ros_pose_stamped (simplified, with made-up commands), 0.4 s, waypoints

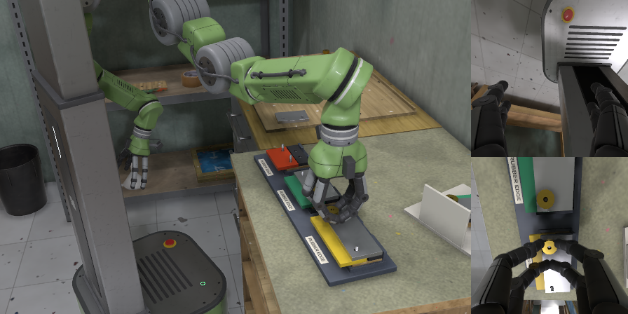R 133 -742 922, 1 0 -100, 94 -33 1, 13, tips 19 -14 145, 18 15 145, -18 5 142, -18 -5 142. L 58 189 552, -42 0 -91, 0 -100 0, 126, tips 18 74 147, 18 -74 147, -18 -74 147, -18 74 147. Base. Camera -379 -1273 1465, 44 74 -50, 84 -53 -5
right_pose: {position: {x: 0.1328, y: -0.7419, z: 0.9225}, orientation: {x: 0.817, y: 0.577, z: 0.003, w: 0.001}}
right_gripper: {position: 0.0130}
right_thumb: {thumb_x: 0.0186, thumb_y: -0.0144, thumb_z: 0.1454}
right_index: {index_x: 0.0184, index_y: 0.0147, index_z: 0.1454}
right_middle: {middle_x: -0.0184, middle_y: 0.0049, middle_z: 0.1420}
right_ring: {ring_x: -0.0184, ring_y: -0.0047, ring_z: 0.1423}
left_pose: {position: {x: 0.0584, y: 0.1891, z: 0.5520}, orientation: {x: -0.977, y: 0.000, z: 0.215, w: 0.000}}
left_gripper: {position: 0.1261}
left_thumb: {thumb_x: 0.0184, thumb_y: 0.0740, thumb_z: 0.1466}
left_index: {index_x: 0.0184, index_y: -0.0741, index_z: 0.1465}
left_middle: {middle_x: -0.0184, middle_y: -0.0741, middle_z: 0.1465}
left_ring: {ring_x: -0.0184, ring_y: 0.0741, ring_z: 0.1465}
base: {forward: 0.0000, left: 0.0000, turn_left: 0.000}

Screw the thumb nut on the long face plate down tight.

right_pose: {position: {x: 0.1300, y: -0.7425, z: 0.9245}, orientation: {x: 0.856, y: 0.517, z: 0.004, w: 0.001}}
right_gripper: {position: 0.0000}
right_thumb: {thumb_x: 0.0185, thumb_y: 0.0121, thumb_z: 0.1314}
right_index: {index_x: 0.0184, index_y: -0.0205, index_z: 0.1243}
right_middle: {middle_x: -0.0184, middle_y: -0.0220, middle_z: 0.1250}
right_ring: {ring_x: -0.0184, ring_y: 0.0218, ring_z: 0.1253}
left_pose: {position: {x: 0.0591, y: 0.1888, z: 0.5514}, orientation: {x: -0.976, y: 0.000, z: 0.216, w: 0.000}}
base: {forward: 0.0004, left: 0.0006, turn_left: 0.000}
